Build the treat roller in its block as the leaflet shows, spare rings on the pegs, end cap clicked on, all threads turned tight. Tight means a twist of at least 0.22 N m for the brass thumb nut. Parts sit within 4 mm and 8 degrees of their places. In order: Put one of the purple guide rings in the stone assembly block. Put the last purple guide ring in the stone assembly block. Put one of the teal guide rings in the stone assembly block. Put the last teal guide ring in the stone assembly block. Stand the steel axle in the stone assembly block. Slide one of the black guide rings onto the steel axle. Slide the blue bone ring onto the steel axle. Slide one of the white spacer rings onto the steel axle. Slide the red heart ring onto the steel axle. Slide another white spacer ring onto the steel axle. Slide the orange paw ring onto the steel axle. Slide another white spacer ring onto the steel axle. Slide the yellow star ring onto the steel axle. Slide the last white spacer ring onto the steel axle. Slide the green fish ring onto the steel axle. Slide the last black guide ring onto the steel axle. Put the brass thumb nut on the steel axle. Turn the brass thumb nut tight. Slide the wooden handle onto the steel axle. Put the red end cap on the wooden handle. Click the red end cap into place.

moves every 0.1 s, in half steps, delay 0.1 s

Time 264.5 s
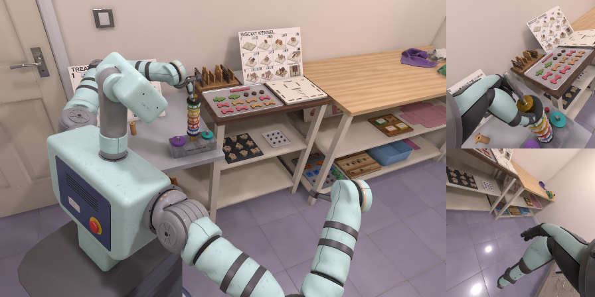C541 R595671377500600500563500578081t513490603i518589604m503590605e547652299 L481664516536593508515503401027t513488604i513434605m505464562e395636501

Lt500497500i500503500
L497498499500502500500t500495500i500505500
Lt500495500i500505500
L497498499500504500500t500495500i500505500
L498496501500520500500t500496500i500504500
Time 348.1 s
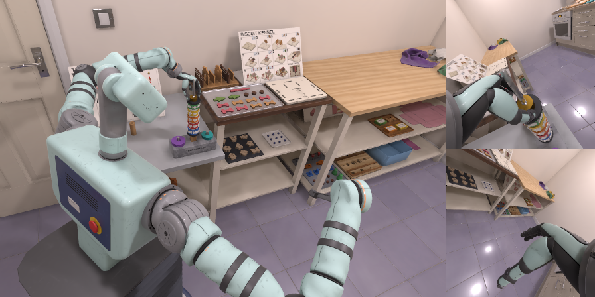C541 R595671377500600500563500578081t513490603i518589604m503590605e547652299 L481665517520593470413503451023t516485604i512436605m505462553e382641500

Li501496500m500501506
Lt498501500i501500500m500500505
Li500502500m500500504
L496496500
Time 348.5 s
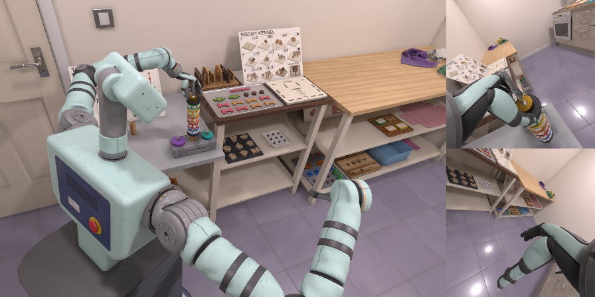C541 R595671377500600500563500578081t513490603i518589604m503590605e547652299 L481665517520593470413503451030t514490604i513431605m505463560e382641500

L489488513
L481482528
L472484536500502500500
L462488539500504500500
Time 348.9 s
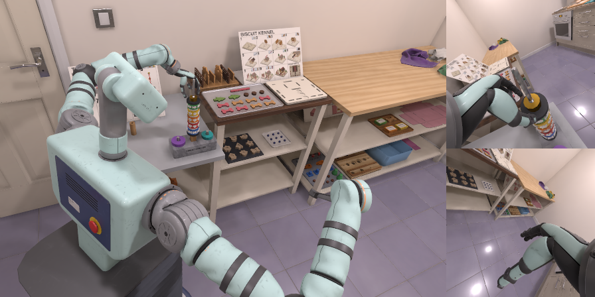C541 R595671377500600500563500578081t513490603i518589604m503590605e547652299 L479663521520593470413503451029t513490604i513432605m505464562e381640499

L447498532500510500500
L432508521500514500500
L417520518501518502500
L409530518499522503500
